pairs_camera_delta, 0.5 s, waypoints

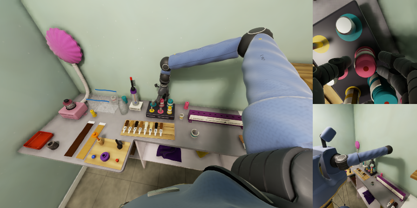R 48 -27 951, -6 66 75, 64 -55 54, 50, tips 0 -37 176, 15 35 178, -15 35 178. Head -19 44. Camera 755, 0 -71 -70

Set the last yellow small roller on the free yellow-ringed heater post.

position x=-39 y=-35 z=-53 rotation rx=+1.2 ry=+0.2 rz=+1.9 grip=+1 thumb thumb_x=+0 thumb_y=+0 thumb_z=+0 index index_x=+0 index_y=+1 index_z=+0 middle middle_x=+0 middle_y=+1 middle_z=+0
